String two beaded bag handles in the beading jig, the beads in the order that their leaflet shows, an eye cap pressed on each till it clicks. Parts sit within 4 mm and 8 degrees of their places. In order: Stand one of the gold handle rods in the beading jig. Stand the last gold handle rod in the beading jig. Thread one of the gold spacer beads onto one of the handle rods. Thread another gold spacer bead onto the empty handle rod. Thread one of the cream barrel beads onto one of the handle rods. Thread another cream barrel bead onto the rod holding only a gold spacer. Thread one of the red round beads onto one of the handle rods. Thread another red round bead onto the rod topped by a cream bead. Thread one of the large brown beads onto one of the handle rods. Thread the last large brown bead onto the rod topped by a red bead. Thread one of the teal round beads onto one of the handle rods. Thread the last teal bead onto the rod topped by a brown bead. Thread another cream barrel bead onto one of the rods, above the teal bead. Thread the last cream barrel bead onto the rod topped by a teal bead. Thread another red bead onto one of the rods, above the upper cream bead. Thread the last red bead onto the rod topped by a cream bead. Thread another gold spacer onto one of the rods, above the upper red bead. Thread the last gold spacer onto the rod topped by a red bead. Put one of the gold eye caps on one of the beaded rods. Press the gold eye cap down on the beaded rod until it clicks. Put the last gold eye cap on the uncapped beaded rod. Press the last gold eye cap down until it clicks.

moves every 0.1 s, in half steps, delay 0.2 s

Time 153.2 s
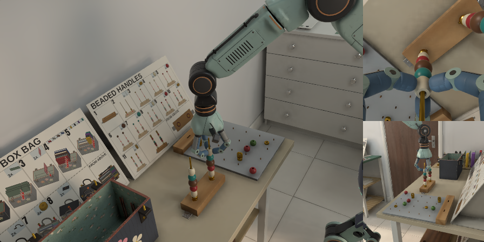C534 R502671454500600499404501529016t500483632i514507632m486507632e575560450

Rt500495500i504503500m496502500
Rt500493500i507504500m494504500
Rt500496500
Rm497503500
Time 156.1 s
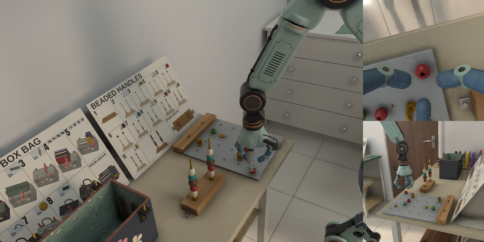C534 R537693462501600500402501480032t500476633i521512633m479512633e581555456

R499538502
R500538500
R500526500
R500514500
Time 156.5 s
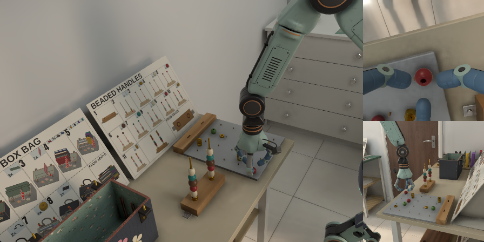C534 R536699463501600500402501481032t500476633i521512633m479512633e576560457

hold
hold
Rt500502500i499499500m501499500
Rt500506500i496497500m504498500
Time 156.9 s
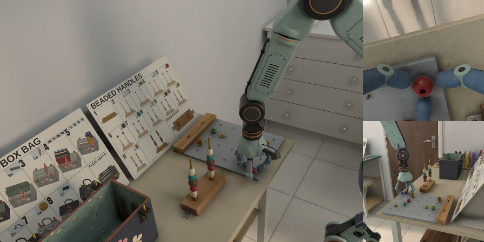C534 R536702463501600500402501481031t500477633i521512633m480512633e575561457

hold
Rt500504500i496498500m504498500
Rt500503500i495498500m504497500
Rt500503500i495498500m504497500
Rt500503500i495497500m504497500
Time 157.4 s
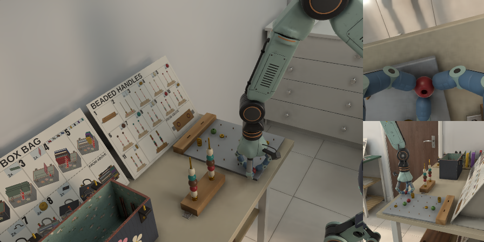C534 R536702463501600500402501481020t500483633i516509633m484509633e575561457

Rt500500499i498499499m502499499
Rt500501498i497498497m504498497
hold
hold
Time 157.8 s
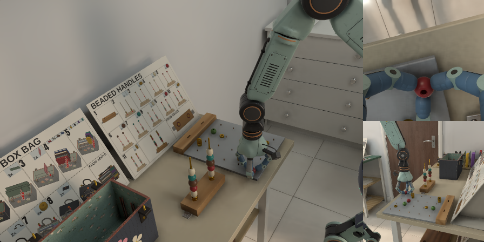C534 R536702463501600500402501481018t500483633i515509633m485508633e575561457

R500492500m502499498
R500478500
R498456499500498500500
R493430496
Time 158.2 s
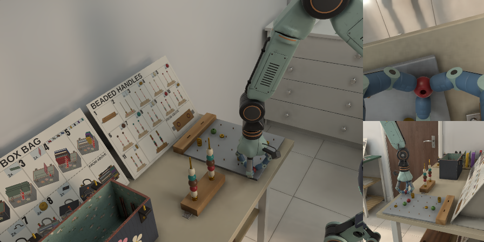C534 R536700463501600500402501481017t500483632i514508632m486508632e576560457

R480414487500496500500
R463408477500492500500
R451410472500492500500
R444412470500492500500
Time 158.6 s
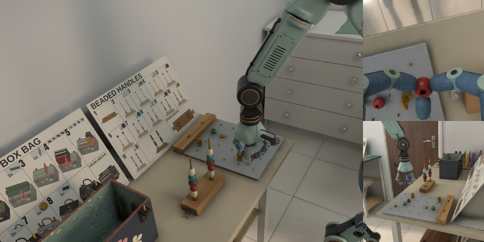C534 R530680459500600500403500476017t500483632i514508632m486508632e586551453

R443412468500492500500
R443414468500492500500
R439420467499492498500
R432428463499492498500
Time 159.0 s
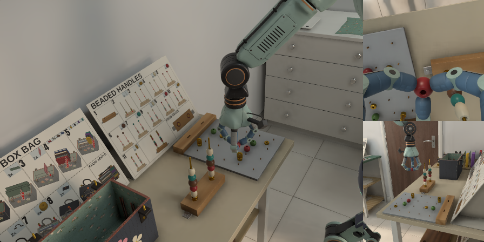C534 R518660452500600500405500470017t500483632i514508632m486508632e590548449

R423446455500492500500
R413466449500492500500
R412488452498494501500
R415504453498494501500
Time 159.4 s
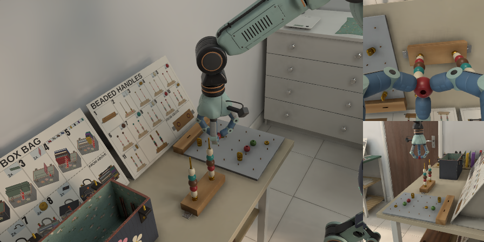C534 R503650443501600501406501465017t500483632i514508632m486508632e583552445

R434510462
R458510476501498502500
R478506487i498497498m502499499
hold
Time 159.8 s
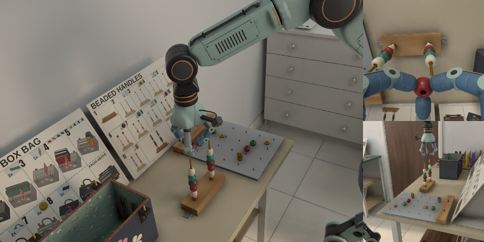C534 R488651434501600500407501462017t500483632i514508632m486508632e572562441

hold
R500502500
R500512500
R502524499
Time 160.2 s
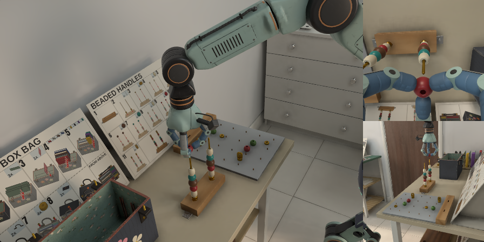C534 R488652434500600500407501462017t500483632i515507632m486508632e571563441

R500530500
R500532500i498499499m501498500
R500538500
R500542500
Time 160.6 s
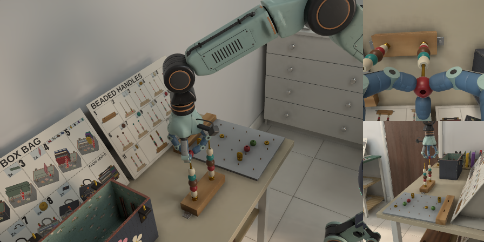C534 R488657434501600500407501462017t500483632i515507632m486508632e570565441

R500536500
R500526500
R500514500
hold
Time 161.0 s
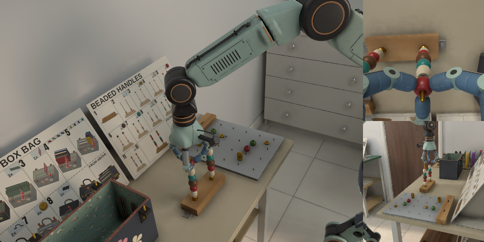C534 R488665434501600500407501462018t500483632i514508632m485507632e567567441

hold
R500500500i499499499
Rt500501500i499500500m501500500
Rt500499500i501501500m499501500
Rt500496500i503502500m497502500
Rt500494500i505502500m495502500
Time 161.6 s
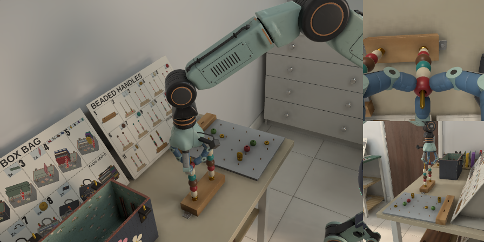C534 R488666434500600500407501462018t500482632i515508632m485508633e567567441

Ri505503500m495503500
Rm496503500
Rm498502500
hold
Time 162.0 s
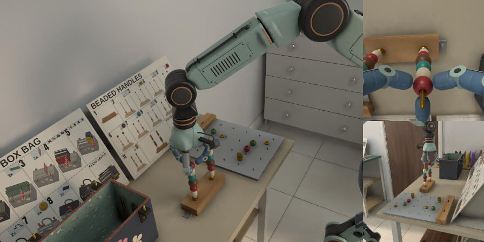C534 R488666434500600500407501462029t500477632i519511632m480510633e567567441

hold
R500498500
R500488500
R501474502
R505450505500504500500
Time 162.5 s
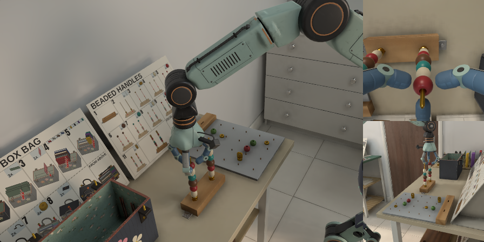C534 R488665434500600500407501462031t500476632i520512632m479512633e568567441

R514436515500510500500
R534450540500520500500
R555474564500528500500
R566488575499532498500
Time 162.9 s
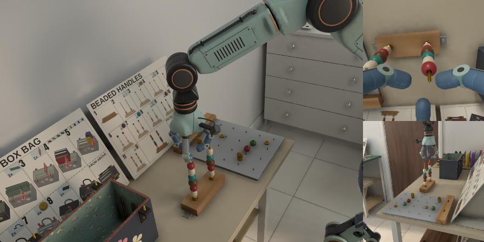C534 R492654438500600500405500470031t500476632i520512632m479512633e573560443

R569498577499532498500
R567504577500532500500
R567508579502532499500
R564518574501530498500
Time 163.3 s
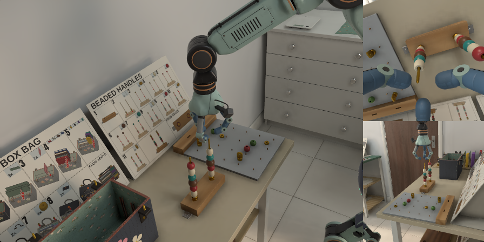C534 R508653458500600500400500498031t500476632i520512632m479512633e585551450

R561532570499530498500
R557550565500532500500
R554562562502532499500
R548570555501532498500
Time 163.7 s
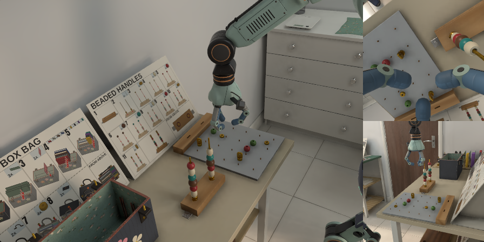C534 R521661473500600499402500522031t500476632i520512632m479512633e591548456

R543574552502532499500
R541578551502530499500
R542578547500530500500
R536576542500528500500
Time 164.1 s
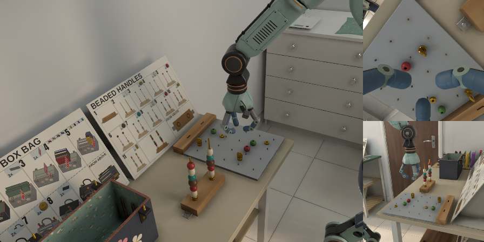C534 R531678485501600499410501544031t500476632i520512632m479512633e588552462

R528566534502520499500
R515550519502510499500
R506534507
R502516501
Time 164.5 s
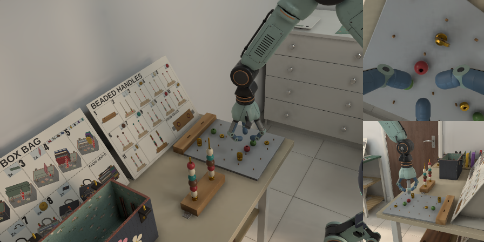C534 R536690491501600499417501555031t500476632i520512632m479512633e582558469

hold
hold
hold
R500510500
R501520502
